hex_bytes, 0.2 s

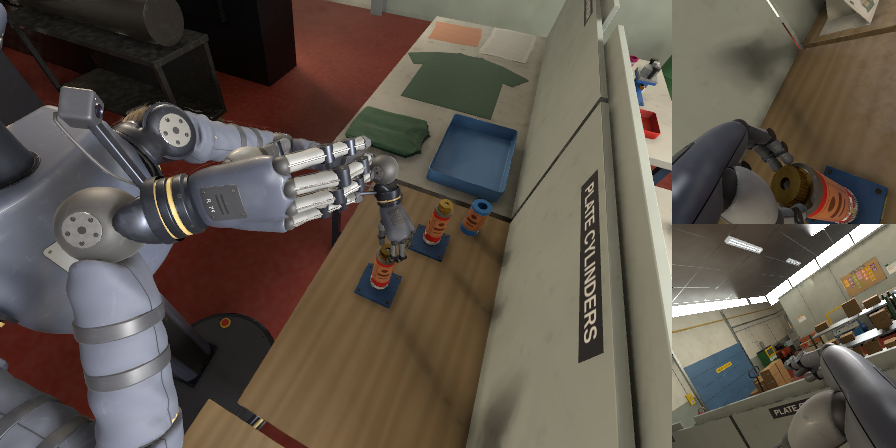R -16 220 279, 63 18 76, 76 -38 -53, 96, tips 15 -12 123, 21 106 124, 4 106 125, -13 107 122, -28 104 102. L 154 707 470, 0 100 0, -41 0 91, 42, tips 15 -18 124, 24 -75 125, 6 -76 125, -10 -41 65, -21 -39 60. Base. Camera 918, 2 79 62, 100 -2 0

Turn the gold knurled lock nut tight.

800800800800800800000800800800800800800800800800800800800800800800800800800800800800A977FB7C180080084280080183F800800800800800800800800800800
